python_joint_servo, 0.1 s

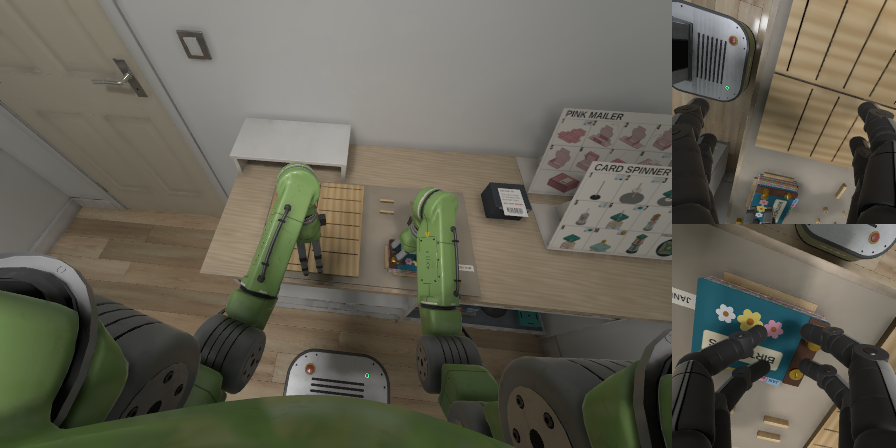R joints -4 -11 35 87 124 143 17, 451 -174 89, 1 0 -100, -35 94 0, 28, tips 18 -22 146, 18 22 147, -18 22 147, -18 -22 146. L joints -14 -36 81 66 57 -144 -93, 416 111 167, 0 0 -100, 97 26 0, 126, tips 18 74 147, 18 -75 147, -18 -74 147, -18 74 147. Torso joints 765. Base. Camera 101 8 816, 51 5 -86, 10 -99 0
right.servo_j([-0.063, -0.190, 0.610, 1.511, 2.165, 2.491, 0.298])
right.gripper.move(0.028)
right.move_thumb(0.018, -0.022, 0.146)
right.move_index(0.018, 0.022, 0.147)
right.move_middle(-0.018, 0.022, 0.147)
right.move_ring(-0.018, -0.022, 0.146)
left.servo_j([-0.253, -0.628, 1.421, 1.148, 0.997, -2.515, -1.631])
left.gripper.move(0.126)
left.move_thumb(0.018, 0.074, 0.147)
left.move_index(0.018, -0.075, 0.147)
left.move_middle(-0.018, -0.074, 0.147)
left.move_ring(-0.018, 0.074, 0.147)
torso.move(0.765)
base.move(0.000, 0.000, 0.000)

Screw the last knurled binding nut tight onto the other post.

right.servo_j([0.078, -0.293, 0.718, 1.491, 2.187, 2.466, -0.233])
right.move_thumb(0.019, -0.022, 0.146)
right.move_middle(-0.018, 0.021, 0.147)
right.move_ring(-0.018, -0.021, 0.147)
left.servo_j([-0.252, -0.627, 1.420, 1.147, 0.997, -2.515, -1.631])
left.move_index(0.018, -0.074, 0.147)
